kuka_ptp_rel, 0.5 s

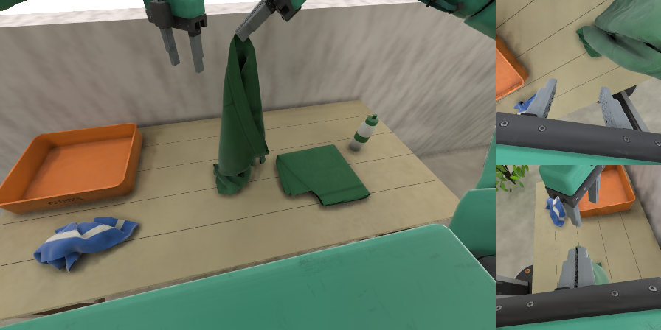R joints 118 46 -96 95 -37 64 -43, 580 -102 517, 0 77 -64, 100 -1 0, 2. L joints 115 16 -91 79 112 -102 24, 603 27 459, 0 3 -100, -64 -76 -2, 60. Torso joints 673. Base. Head -12 52. Camera 130 -17 657, 60 -13 -79, -21 -98 0

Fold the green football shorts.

R: PTP_REL {A1 1.42, A2 -0.79, A3 -0.23, A4 -1.23, A5 -0.25, A6 2.56, A7 0.48}
R: GRIP(0.8)
L: PTP_REL {A1 2.78, A2 1.39, A3 0.68, A4 -0.83, A5 2.12, A6 -1.88, A7 -2.06}
